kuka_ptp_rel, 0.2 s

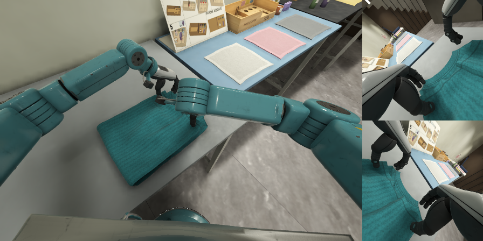R joints 73 14 -80 108 32 -114 106, 470 -38 60, -4 1 -100, 89 -45 -4, 49, tips 15 15 124, 21 79 125, 4 79 125. L joints 72 25 -65 78 66 -62 -6, 599 83 43, -4 4 -100, -63 77 6, 50, tips 15 -14 124, 21 -79 125, 4 -79 125. Torso joints 252. Base. Head 3 56. Camera 162 4 494, 56 3 -83, 5 -100 0

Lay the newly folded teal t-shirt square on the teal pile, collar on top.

R: PTP_REL {A1 0.42, A2 -0.73, A3 -0.74, A4 -1.67, A5 1.79, A6 0.20, A7 3.05}
R: GRIP(49.4)
L: PTP_REL {A1 0.12, A2 -0.07, A3 0.03, A4 -0.04, A5 0.14, A6 -0.23, A7 0.06}
L: GRIP(49.8)
SET_torso({t1 -1.1})
